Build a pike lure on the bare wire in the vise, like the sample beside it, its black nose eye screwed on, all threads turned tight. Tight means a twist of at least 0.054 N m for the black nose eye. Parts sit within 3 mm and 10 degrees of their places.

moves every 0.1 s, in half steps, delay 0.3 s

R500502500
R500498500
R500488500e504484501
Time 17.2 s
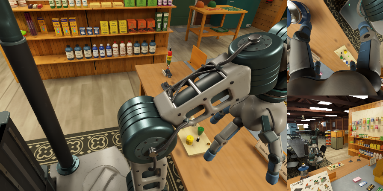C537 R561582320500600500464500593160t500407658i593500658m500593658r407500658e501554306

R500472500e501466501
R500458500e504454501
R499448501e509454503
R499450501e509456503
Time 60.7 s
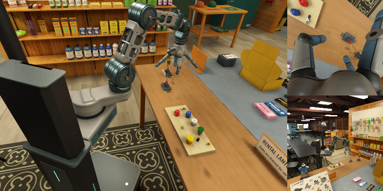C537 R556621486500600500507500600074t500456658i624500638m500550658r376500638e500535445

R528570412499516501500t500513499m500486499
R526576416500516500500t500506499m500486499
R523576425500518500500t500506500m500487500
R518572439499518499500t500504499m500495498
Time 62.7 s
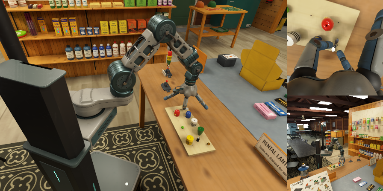C537 R567663451500600500533500594022t500479657i624500638m500520657r376500638e520546435

R500508500
hold
hold
hold
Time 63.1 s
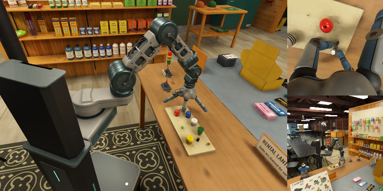C537 R567665451500600500533500594022t500479657i624500638m500520657r376500638e522548435

Rt500504500m500496500
hold
Rt500505500m500496500
Rt500505500m500496500
Rt500505500m500496500
Rt500505500m500495500
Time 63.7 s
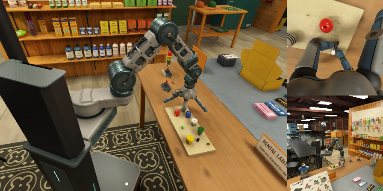C537 R567666451500600500533500594016t500482657i624500638m500517657r376500638e522548435

Rt500501499m500499499
Rt500501499i499500501m500498498r501500501
R500502500i498500502r502500502
R500498500i497500502m500497499r503500502
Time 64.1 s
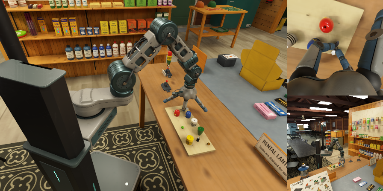C537 R567666451500600500533500594009t500486658i624500638m500515658r376500638e522548435

R500490500i498500502r502500502
R500480500i497500502r502500502
R500466503500504500500t500502499i497500503r503500503
R497450506500514500500r502500501
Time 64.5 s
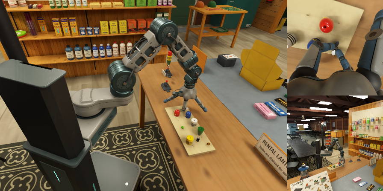C537 R567665451500600500533500594009t500486657i621500640m500515657r379500640e521547435

R494432514500524500500
R493416524500534500500i500500499r499500499
R490408535500542500500
R486410545499544501500
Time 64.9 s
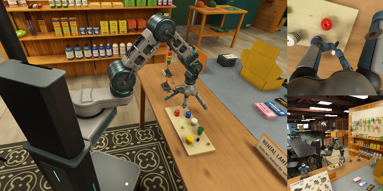C537 R567656452500600500539500592009t500486657i619500643m500515658r381500642e516542434

R483416554499544501500
R481422560500544500500
R479426567500544500500
R478432574501542501500
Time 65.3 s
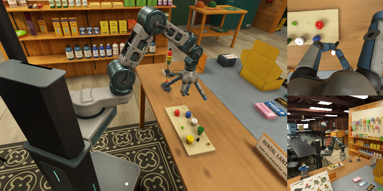C537 R565639458500600500561500579009t500486657i619500643m500515658r380500642e508537436

R475440579500542503500
R475448582499544501500
R474452586500544500500
R472458591500544500500
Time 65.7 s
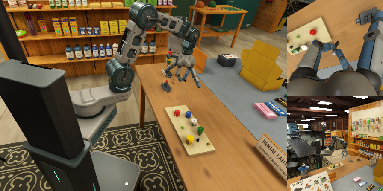C537 R560623472500600500583499556009t500486657i619500642m500515658r380500642e500534442

R471466592500542500500
R470474594500542500500
R471482592500544500500
R474488584500544500500
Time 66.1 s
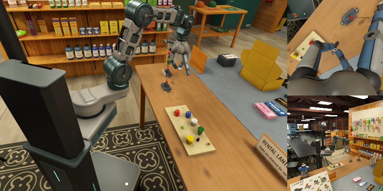C537 R555612490500600500596500527009t500486657i619500642m500515658r380500642e496535451

R479496569501538501500
R483502551503530500500
R490504530501520499500
R496502513
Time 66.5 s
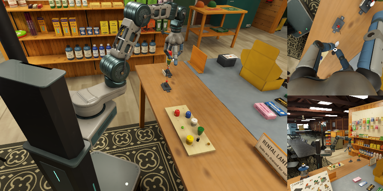C537 R548607511500600499600500492009t500486657i619500642m500515658r380500642e494539465

R500502503
hold
hold
R500514500500502500500
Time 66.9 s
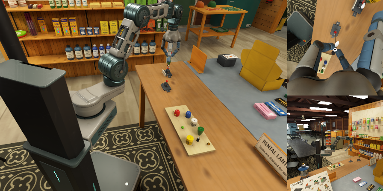C537 R546607516500600500598500480009t500486657i619500642m500515658r380500642e494540467

R500526500500504500500
R500532500500504500500
R500530500500504500500
R500524500
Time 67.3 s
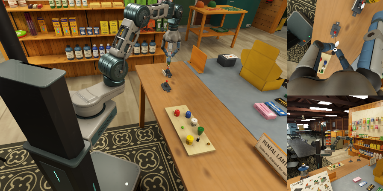C537 R546609516500600500598500479009t500486657i619500642m500515658r380500642e494540468

R500518500
R499514499
R499516499
R500518500
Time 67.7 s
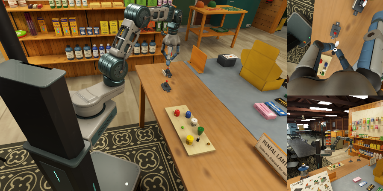C537 R547614516500600500597500477009t500486657i619500642m500515658r380500642e494541468

R500524500
R500536500
R500548500e510504499
R500558500
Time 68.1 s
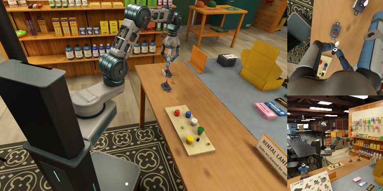C537 R547617516500600500597500477009t500486657i619500642m500515658r380500642e494541468

R500566497
R497568500t500501500i501500499m500496498
R499566501
R500558500
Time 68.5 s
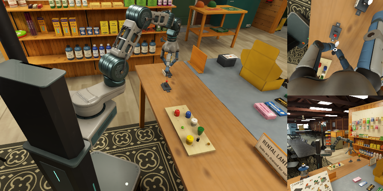C537 R547625516500600500597500477009t500486657i619500642m500515658r380500642e496542469

R500546500
R500526500
hold
hold
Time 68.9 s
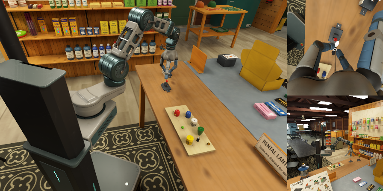C537 R546640516500600500597500477009t500486658i620500642m500514657r380500642e499546472

R500502500
hold
Rt500498501m500502501
Rt500480506i502500499m500521507r499500499
Rt500454507i503500497m500548508r497500497
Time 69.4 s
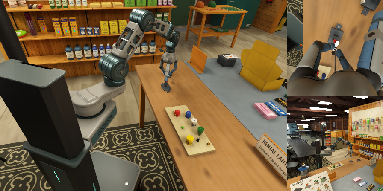C537 R546642516500600500597500477009t500486658i620500642m500514657r380500642e499546472

Rt500434500i504500497m500561503r496500497
Rt500445494m500555495
Rt500468493m500536493
Rt500486495m500521493r499500499
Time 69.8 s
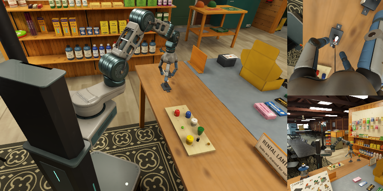C537 R546642516500600500597500477072t500453665i622500640m500544665r378500640e499546472

Rm500511496
Rm500505498
R500494500t500512500m500489500
R500480500m500488500
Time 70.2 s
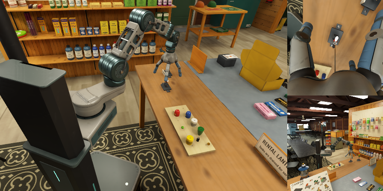C537 R546642516500600500597500477160t500407658i624500638m500591658r376500638e499546472

R500456500t500511500m500489500
R500434500t500511499m500490499
R500414500t500511500m500490500
R499402499t500511500m500489500
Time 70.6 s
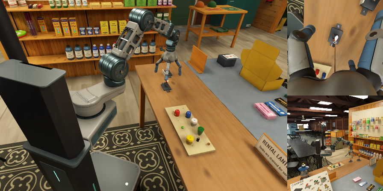C537 R546639516500600500597500477145t500418658i624500638m500582658r376500638e499546472

R504408484500498500500t500512500m500489500
R511430460500492500500t500512500m500489500
R521462431499486501500t500512500m500489500
R526490408499480501500t500512500m500489500
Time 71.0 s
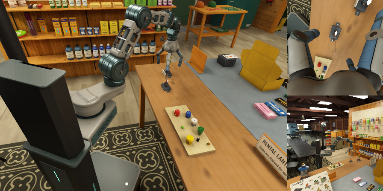C537 R547618516501600500598500478116t500434658i624500638m500569658r376500638e495540467

R529508397499476501500t500512500m500489500
R530516395500476500500t500512492m500488499
R530522395500476500500t500512482m500488495
R529526397500474500500t500514473m500488486
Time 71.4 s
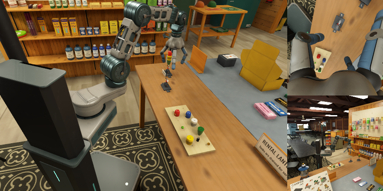C537 R551613501500600500599500489091t500447658i624500638m500557658r376500638e494537459

R529526397499474501500t500512479m500487477
R529528399499474501500t500510488m500488475
R529530399500474500500t500509496m500489482
R527532398500476500500m500490491
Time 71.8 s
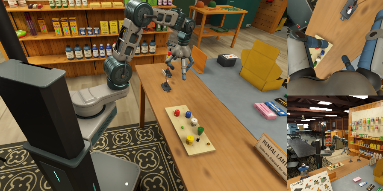C537 R558618476500600500599500510053t500468632i624500638m500540645r376500638e496533445

R527534398499476499500t500505500m500491497
R529536399499474499500t500504500
R528538401500474500500m500495500
R529538399500476500500t500503498i499500500m500496497r501500501
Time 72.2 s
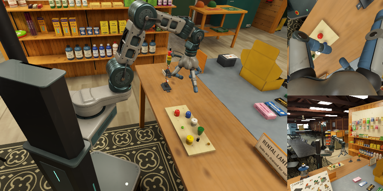C537 R563623458499600501597500526033t500476628i624500638m500528628r376500638e499533437

R528540401500476500500t500500499i500500499m500499500r500500499e531508446
R528542404499474499500t500499500i501500499m500499500e532510445
R528544404499474499500t500499501r499500499
R528546404500474500500
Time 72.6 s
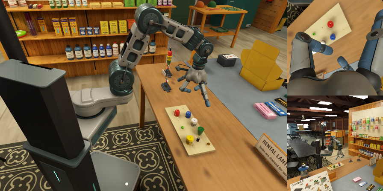C537 R570632434500600501589500546023t500480626i623500639m500522626r377500639e507535424

R526550405500474500500
R526552405499476499500
R526554408499476499500
R526556411500474500500
